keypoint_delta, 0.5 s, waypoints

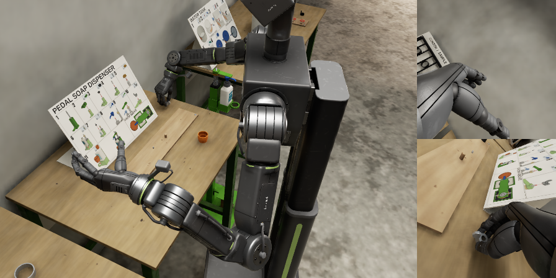R -165 1058 1420, 0 100 1, -62 0 -78, 9, tips 12 27 104, 21 48 106, 6 49 106, -8 34 52, -18 33 47. L -220 584 607, -46 -16 87, 88 6 47, 81, tips 13 10 103, 18 -89 104, 3 -89 105, -11 -90 102, -24 -88 86. Base. Camera 1934, 2 67 74, 100 -3 0

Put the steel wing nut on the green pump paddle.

R509409484440491531450490546t503515495i498491497m500492497r500500496l500500497 L500500500501500499501500499 B500500500
